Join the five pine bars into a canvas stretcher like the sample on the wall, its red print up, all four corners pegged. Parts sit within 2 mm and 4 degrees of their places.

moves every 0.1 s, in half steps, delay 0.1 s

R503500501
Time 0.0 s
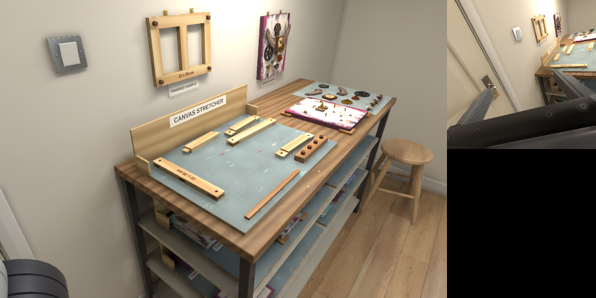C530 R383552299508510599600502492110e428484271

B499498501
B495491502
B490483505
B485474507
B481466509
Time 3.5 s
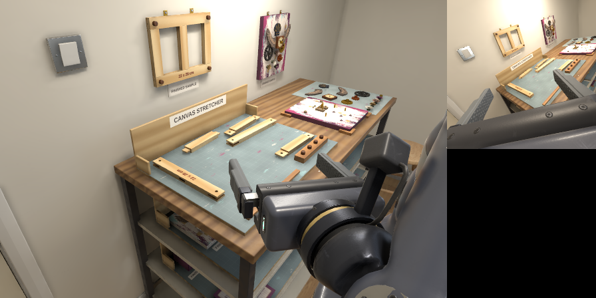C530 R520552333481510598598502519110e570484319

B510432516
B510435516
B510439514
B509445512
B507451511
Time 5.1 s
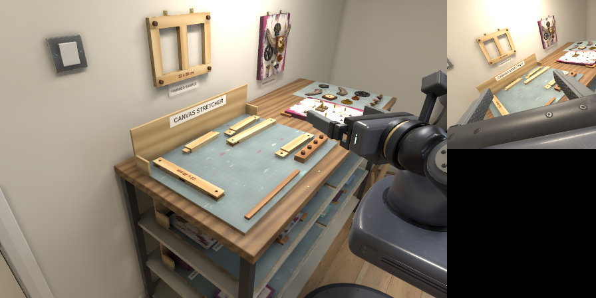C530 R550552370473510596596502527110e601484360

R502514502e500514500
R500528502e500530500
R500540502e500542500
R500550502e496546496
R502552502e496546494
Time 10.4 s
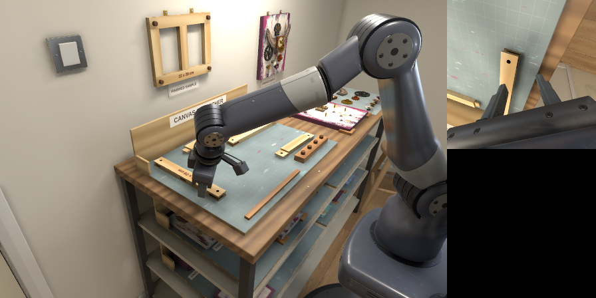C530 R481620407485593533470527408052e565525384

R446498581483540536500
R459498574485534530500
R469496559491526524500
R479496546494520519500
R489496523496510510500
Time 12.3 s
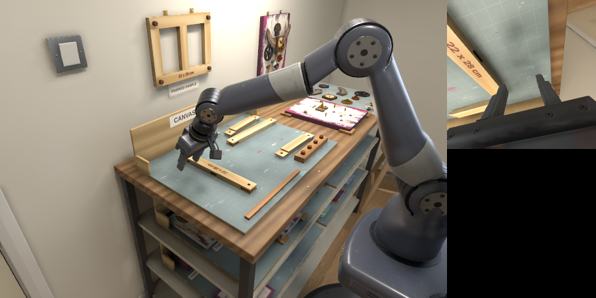C530 R476619430467590528435500424052e568524393

R579494521
R571500520499500499500
R554510515
R539516511499500499500
R519512506
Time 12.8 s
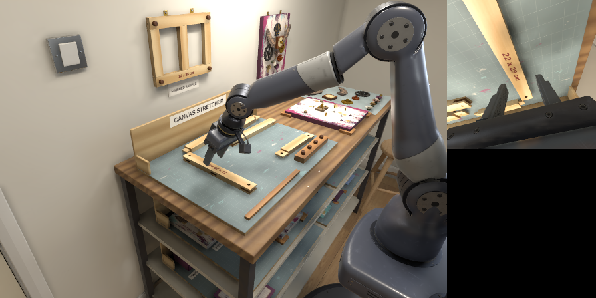C530 R493620435468591527436500423052e578519394

hold
hold
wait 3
R500500500
hold
hold
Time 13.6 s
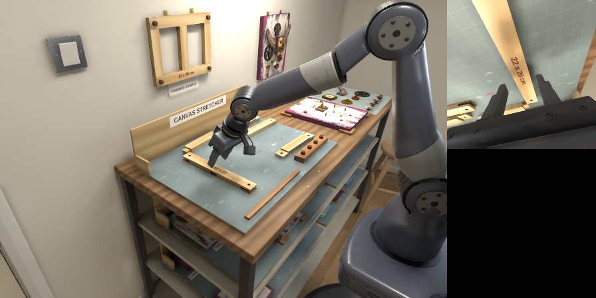C530 R493621435468591527436500424052e578519394

hold
R501512501
R501526501
R501530501
R503526500
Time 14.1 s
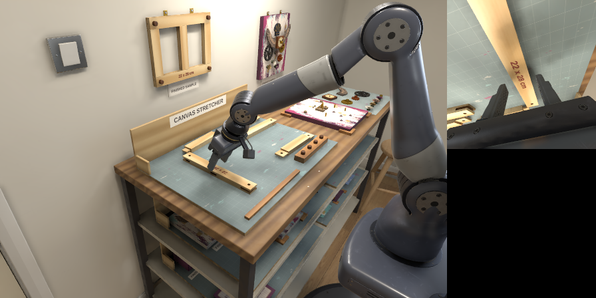C530 R493625435468591527436500424052e576521395

R503520500
R501514501500500500472
hold
hold
R501498499
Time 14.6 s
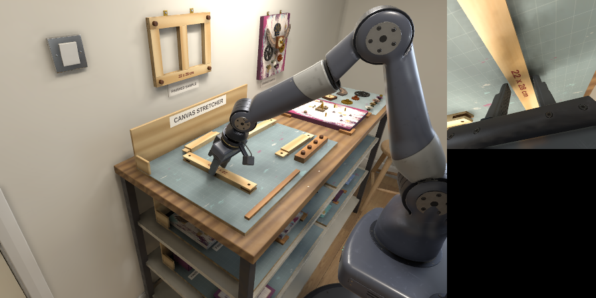C530 R493629435468591527435500424034e574522395

hold
hold
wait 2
R504474498500502500500
R508452497500506500500
R521452489501522501500
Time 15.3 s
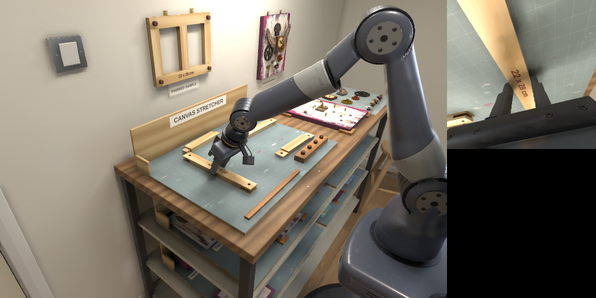C530 R494624435469591527434500425033e577520394

R532470481500540500500
R540484475500552500500
R544494473500560500500
R551498471500568500500
R554500468500572500500
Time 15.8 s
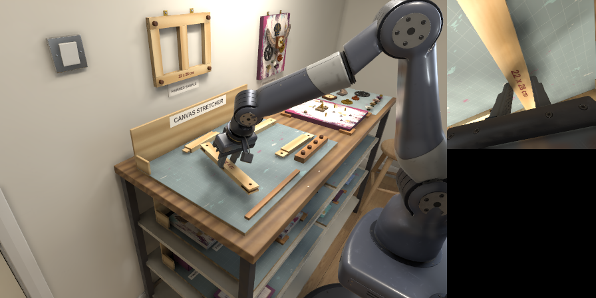C530 R504619428486591539406500466033e581517388

R555500467500576500500
R557500466499580501500
R557500466499578501500
R557504466500576500500
R550508470499568499500
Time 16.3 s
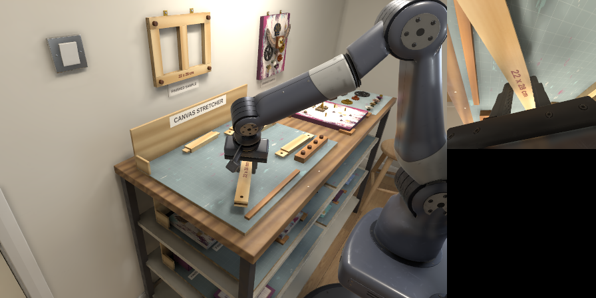C530 R518620419512591540404500529033e580517385

R543514472499560499500
R533522479500542500500
R525530485500522500500
R515522492
hold
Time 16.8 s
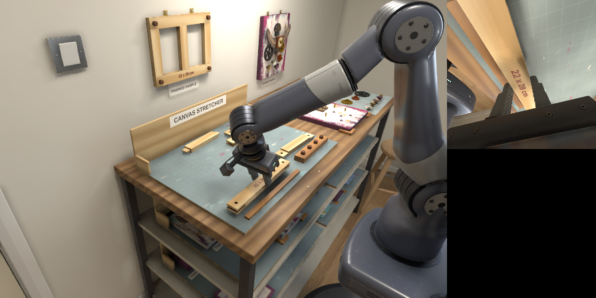C530 R527625413527591532423501564033e577519385

hold
hold
R501502501
R503506500
R503508500
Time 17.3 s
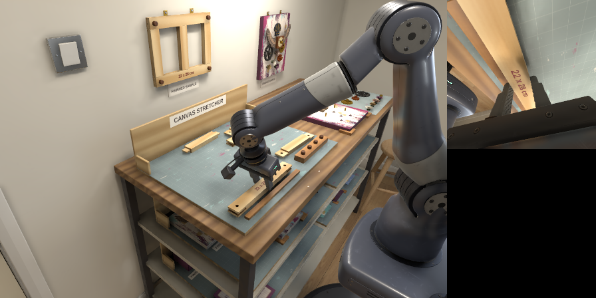C530 R527627413527591532423501564033e576519385

R503508500
R504508498
R506506497
R507504496
R510502495
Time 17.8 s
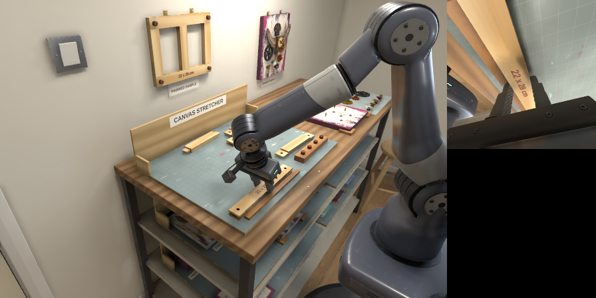C530 R528628412527591532423500564033e576519385

hold
R504500498499502501500
hold
hold
R503502500500500500511
hold
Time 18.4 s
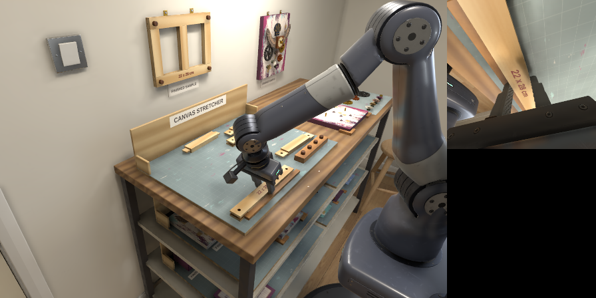C530 R528629412527591533423500564044e576519385

hold
hold
R503486503
R502462504
R498448523
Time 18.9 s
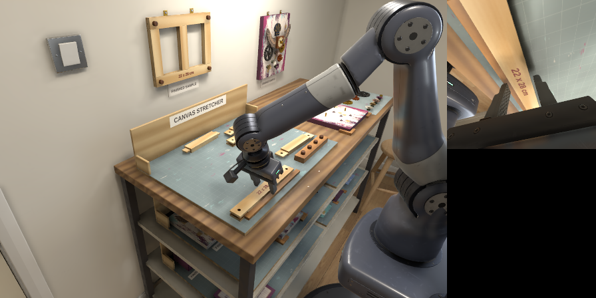C530 R528624413527591532423500564044e579518384

R491458557
R487472590500500500508
R484488608
R481496614
R480500615501498499500
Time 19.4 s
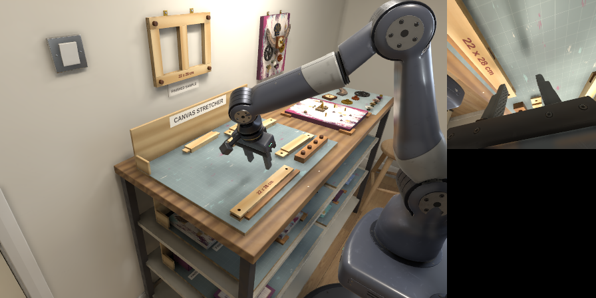C530 R524619436527591532423500564052e577520393

R481500617
R481500617503498500500
R480500615503498500500
R480500615
R478498617503498500500
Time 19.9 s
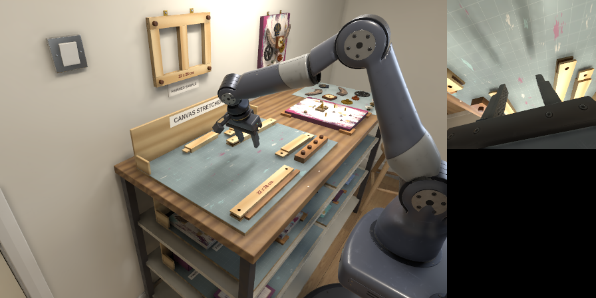C530 R519619468527590533422501563052e569528408

R480498618
R480498615
R481500617503498500500
R482500607
R485502592
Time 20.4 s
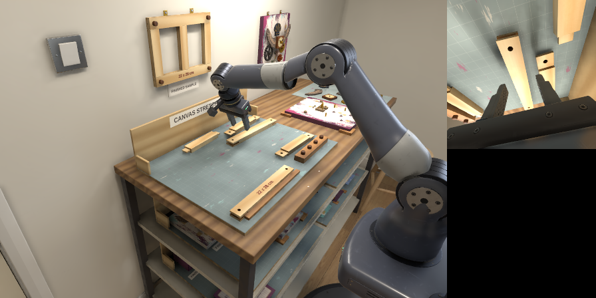C530 R513619501528590534422500562052e561545426

R487508573
R492514553
R497514533
R499506513
hold
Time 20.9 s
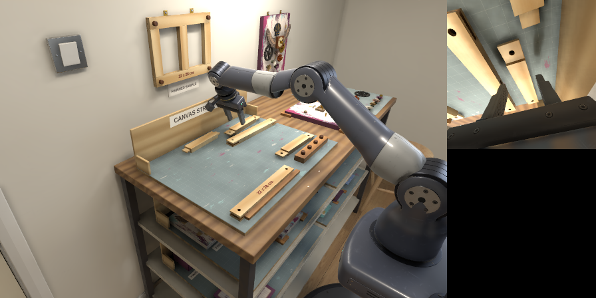C530 R512622512527590535421500562052e558557434

hold
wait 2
R501514499
R501528499500498500500
R503534500
R503526500500500500500
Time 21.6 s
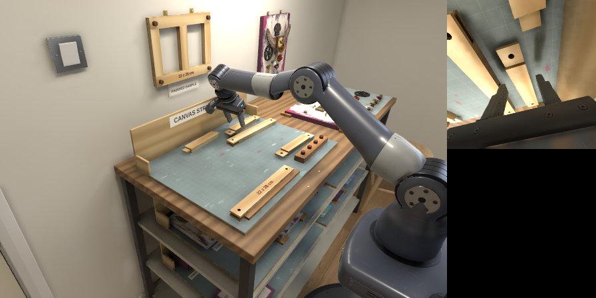C530 R512627512527590535421500561052e557558434

R503520500
R500512500500500500472
R500506500
hold
hold
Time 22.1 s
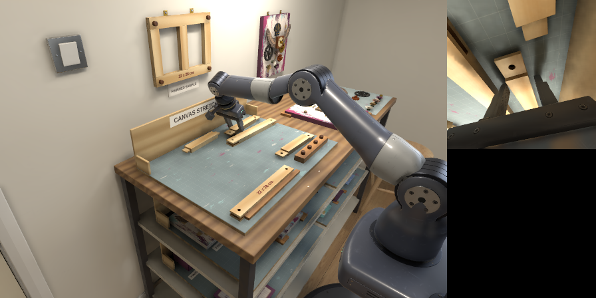C530 R512631512527590535421500561034e557559434

hold
hold
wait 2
R503474497
R501450490500498500500
R494452462500492500500
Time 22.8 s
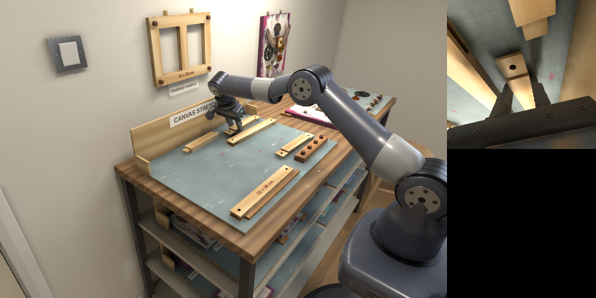C530 R512627511527590535421500561033e557557433

R491470431500484500500
R486482410500470500500
R484492397500460500500
R484498389500452500500
R482498385500450500500
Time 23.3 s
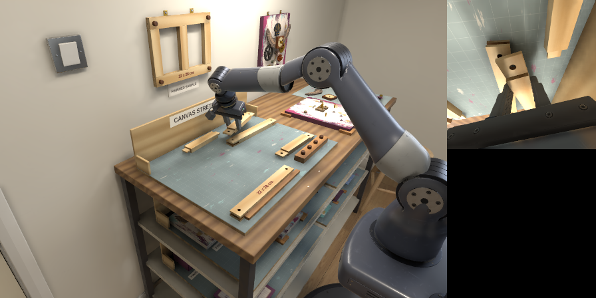C530 R508622490518589541408500539033e563537417

R482498385500450500500
R480498383499448499500
R482498385499448499500
R482498382499448501500
R482498379499448501500
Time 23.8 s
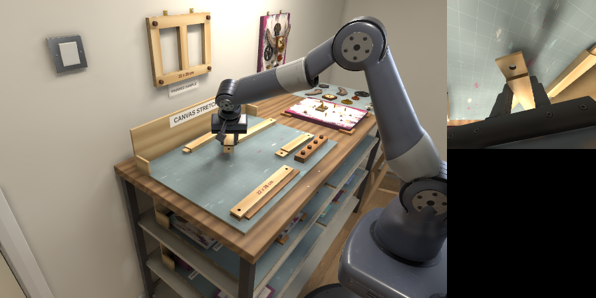C530 R502621459497589545400501491033e571524399

R482498379499446499500
R480500380499446499500
R480500383499448501500
R480498380499446501500
R480500383500448500500
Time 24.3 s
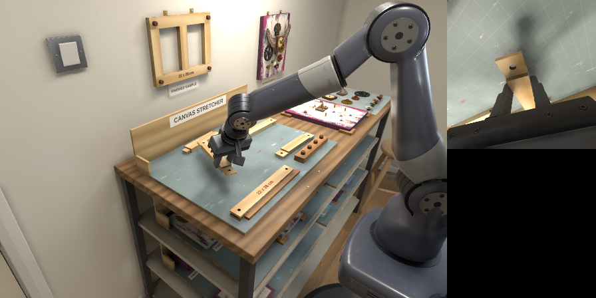C530 R496621426475589537417500445033e579518387

R481508395499458499500
R484518414499472499500
R491528442499484501500
R496534469499494501500
R500522489
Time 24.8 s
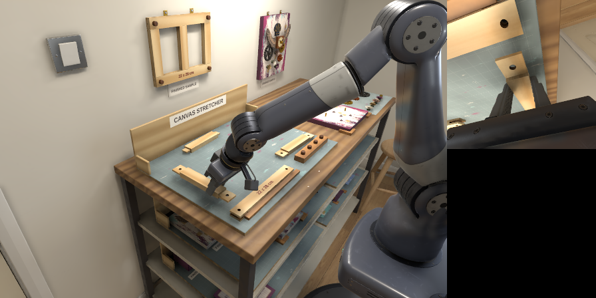C530 R492627403466590528436500423033e577519382

R500506497
hold
R501498501
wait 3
R503498503
hold
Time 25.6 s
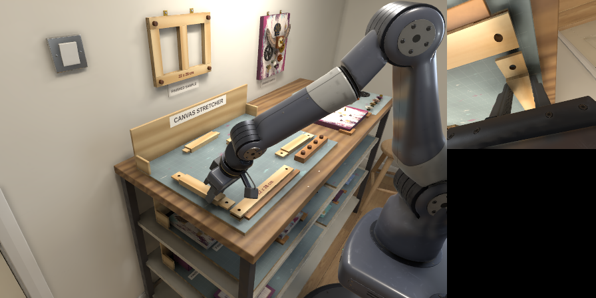C530 R491628402466590528436500423033e576519382

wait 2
R501500501
R503504500
R504506498
R504506498
R504504498
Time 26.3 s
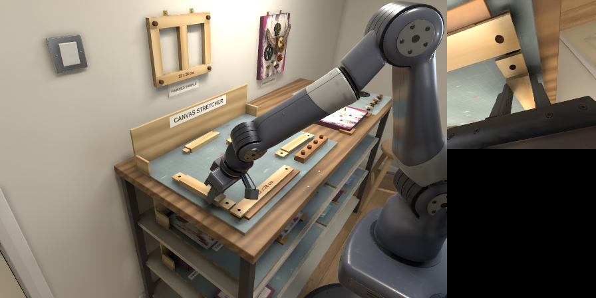C530 R492629402466590528436500423033e575519382

R504506498
R506504497
R507502496
R508500494
R511500494
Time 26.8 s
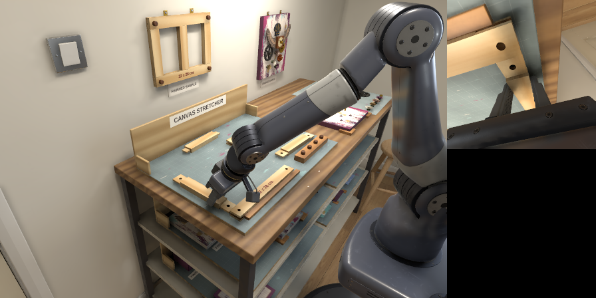C530 R493630401466590528436500423033e576519381

R511500494
R511500494
R510500495
R510500495
R508500494
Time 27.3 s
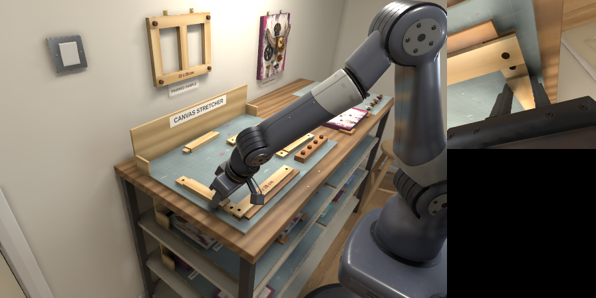C530 R495630399466590528436500423033e577518381

R510500493
R511500494
R510500495
R510500495
R508500494
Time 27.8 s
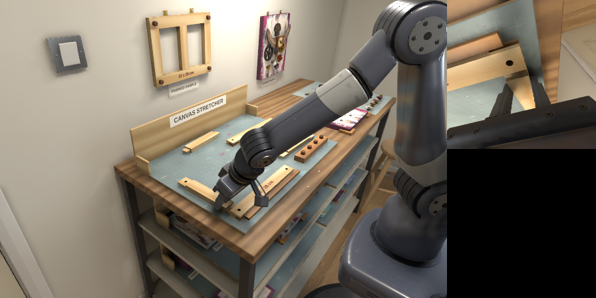C530 R497630398466590528436500423033e579518380

R510500493
R510500493
R510500495
R510500495
R508500497
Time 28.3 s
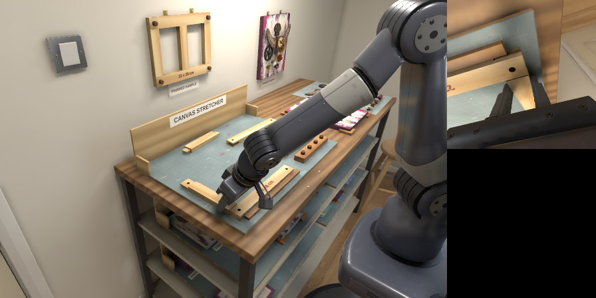C530 R499630396466590528436500423033e580517379

R506500497500500500500
hold
R503498500
hold
hold
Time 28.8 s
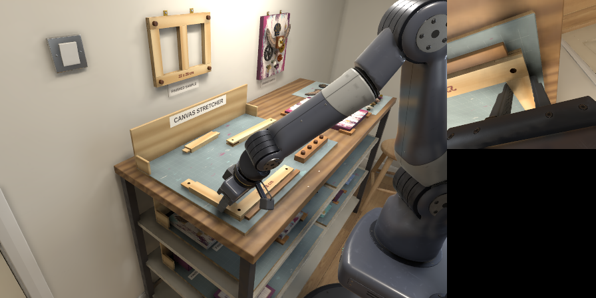C530 R499630396466590528436500423033e580517379

hold
hold
hold
R503498500
hold
hold
hold
hold
R503498500500500500511
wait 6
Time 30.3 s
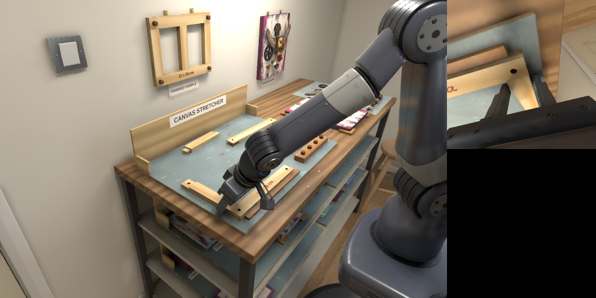C530 R500630396466590529436500423044e580517379

hold
R501486501
R501466501
R513450515500506500500
R528448537499518499500
R546460562499534499508
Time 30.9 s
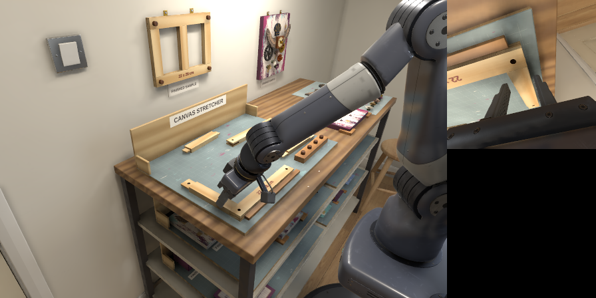C530 R501623398467590530434500425044e587514380

R562482580499550499500
R571496591499560499500
R573500595499564499500
R573500595499566499500
R571500594500566500500
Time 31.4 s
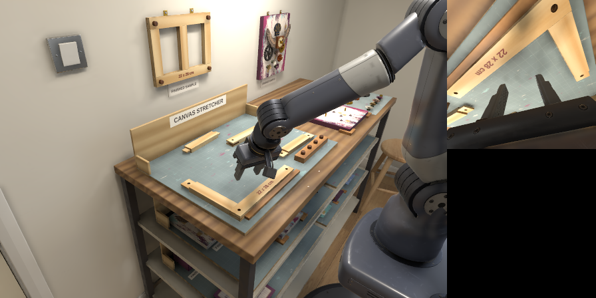C530 R518619420486591540406500466052e593513384

R571500594500564500500
R571500594499564499500
R568498591499564499500
R568500591500564500500
R570500590500562500500
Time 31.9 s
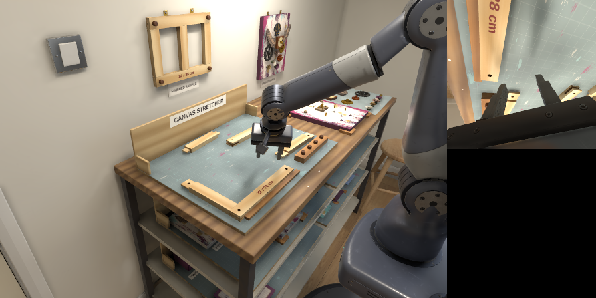C530 R537619445511591539403500525052e592514392

R568500588499560501500
R562502583499552501500
R555504573500540500500
R544508558501526499500
R534514543501514499500
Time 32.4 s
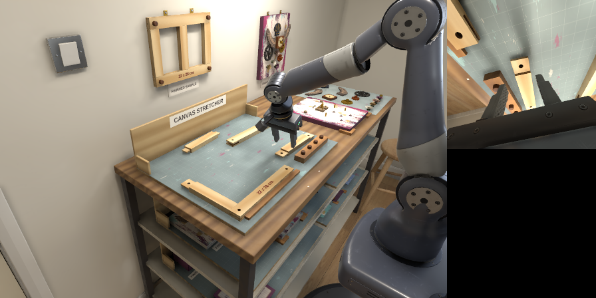C530 R554620466526592529425500566052e590517403

R519514526
hold
hold
hold
hold
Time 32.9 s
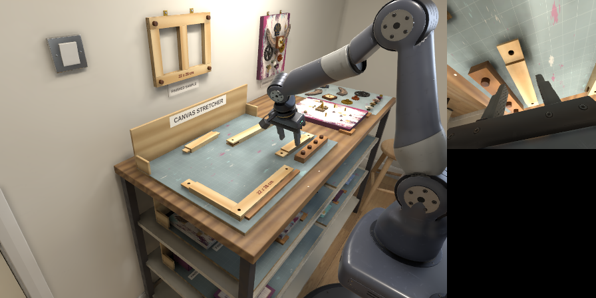C530 R557622471528592529427500569052e590518405

hold
R501500499
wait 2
R501498499
hold
R501502499
R500514500
R500526500
R501530501
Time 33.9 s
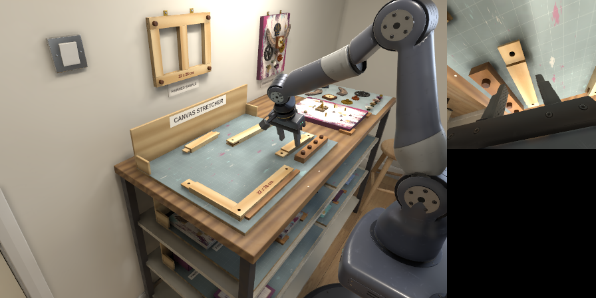C530 R557624471528592529427500569052e588518406

R501528501
R503522500
R501514499499500501472
hold
hold
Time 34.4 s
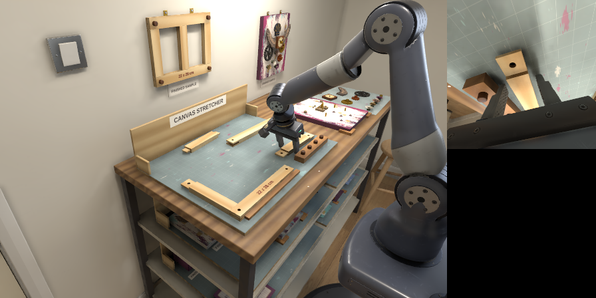C530 R557630471527592528428500569048e586520409

R501500501
hold
hold
hold
hold
R501474499
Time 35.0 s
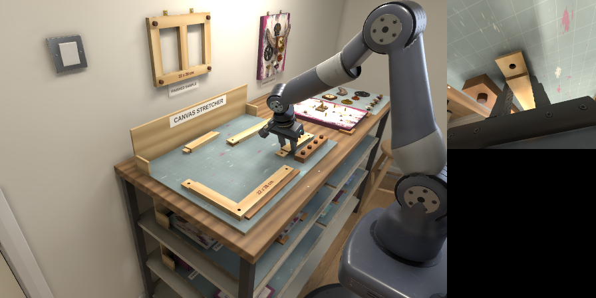C530 R557630471527592528428500569033e586520409

R501446499500498500500
R500422497500488500500
R497406497500474500500
R494392495500458500500
R491388489500446500500
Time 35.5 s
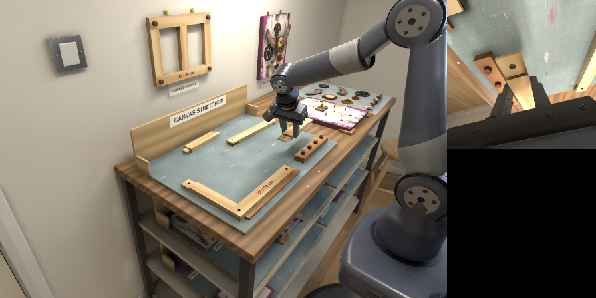C530 R556609470521592533416500554033e597514398

R480386481501440501500
R466394471501440499500
R446420455501438499500
R430448440500436500500
R421492432500436500500
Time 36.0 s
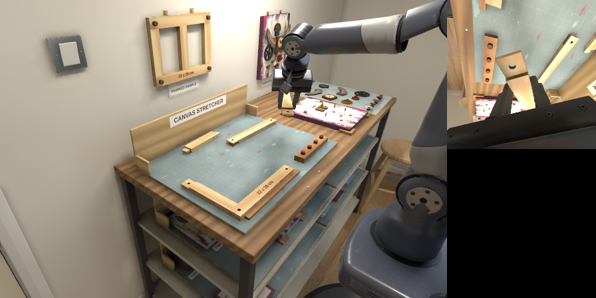C530 R544585460500592540400500499033e609510385

R423532436499438501500
R442574454499438501500
R467604474499438501500
R488618489500438500500
R499614499500442500500
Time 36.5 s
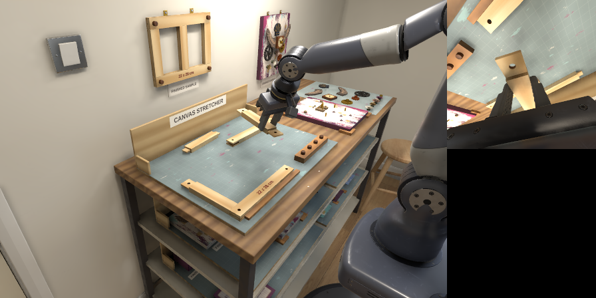C530 R531608449476592531420500439033e606511387

R503604503500454500500
R504592501500466500500
R503570500500480500500
R503550500
R503528500500498500500
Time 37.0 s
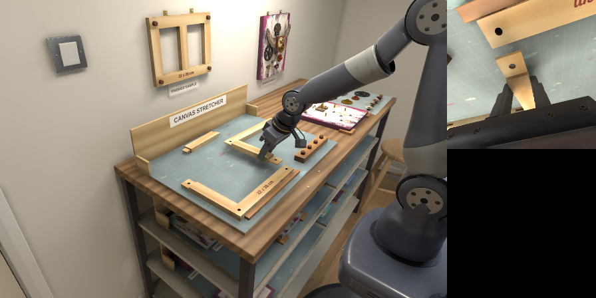C530 R531627450470592525436500424033e596513395

R501508499
hold
hold
R501500501
R501502501
R503504500
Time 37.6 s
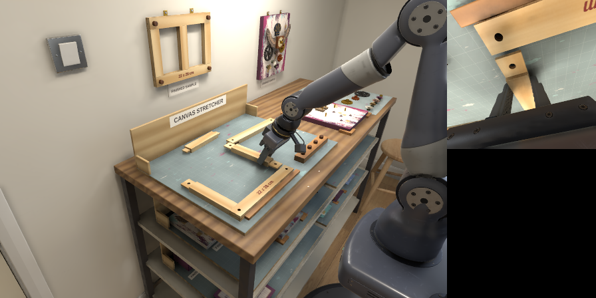C530 R531628450470592525436500423033e595514396

R503506497
R503506497
R504506498
R504506498
R506504497
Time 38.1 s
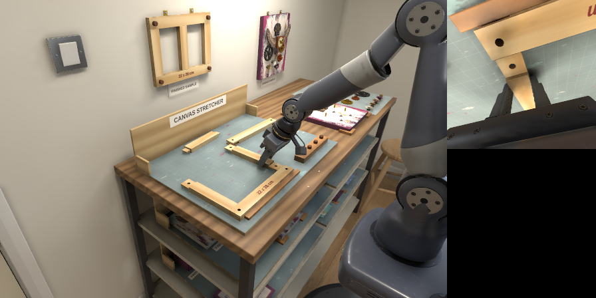C530 R532630449470592525436500423033e595514397

R508502494
R510502493
R510502493
R510502493
R511502491
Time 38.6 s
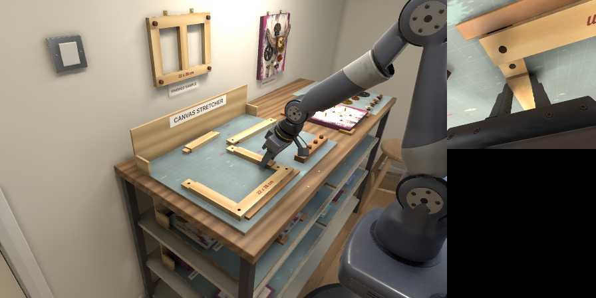C530 R534630448470592525436500423033e596513396

R511502491
R510502493
R510502493
R510502493
R510502493
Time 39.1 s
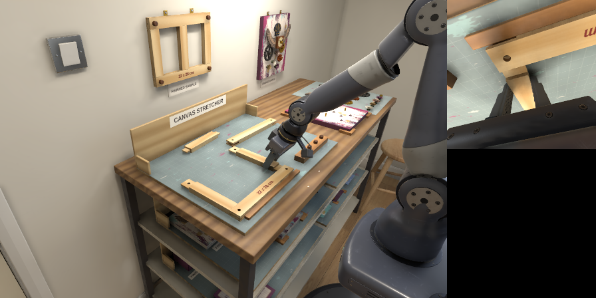C530 R536630446470592525436500423033e598513394

R510502493
R510502493
R510502493
R510502493
R510502493
